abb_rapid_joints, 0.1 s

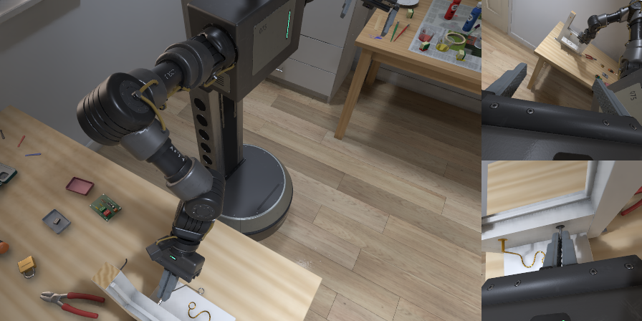R joints -30 122 -12 116 -61 -32 34, 338 -717 158, 8 -70 -71, -99 -11 0, 4. L joints 99 55 -53 144 -46 11 -36, 361 86 457, 19 -90 -39, -91 -31 26, 110. Torso joints 698. Camera 620 -788 974, -37 47 -80, 79 61 0
T_ROB_R: MoveAbsJ [-30.3,121.6,-12.4,115.8,-60.9,-31.5,33.6], vmax, fine, tool0;
T_ROB_R: g_MoveTo 3.9;
T_ROB_L: MoveAbsJ [99.2,54.7,-52.5,143.8,-46.2,11.1,-36.1], vmax, fine, tool0;
T_ROB_L: g_MoveTo 110.0;
Set_torso [698.3];

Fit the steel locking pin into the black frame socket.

T_ROB_R: MoveAbsJ [-29.9,121.1,-12.9,114.7,-60.4,-31.6,32.2], vmax, fine, tool0;
T_ROB_R: g_MoveTo 0.5;
T_ROB_L: MoveAbsJ [99.3,54.6,-52.6,143.8,-46.3,11.1,-36.1], vmax, fine, tool0;
